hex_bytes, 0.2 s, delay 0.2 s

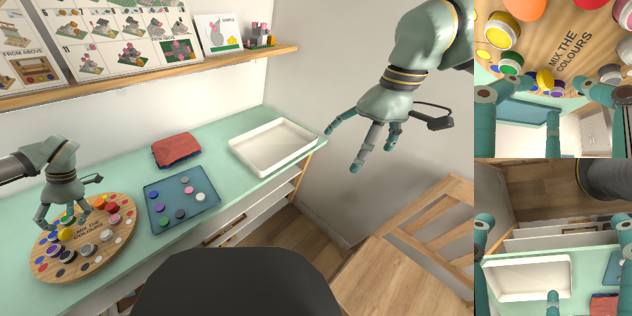R 302 266 319, 0 100 0, -100 0 -1, 142, tips 0 -82 147, 71 41 147, -71 41 147. L -536 504 241, -24 89 -38, 97 25 0, 54, tips 0 35 146, 30 -17 146, -30 -18 146. Base. Camera 1381, 0 69 72, 100 0 0

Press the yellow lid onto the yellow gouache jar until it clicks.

8008008008008008000008008008008008008008008008007F97FB8DD8028287B99DD800800800800800800800800800800800800
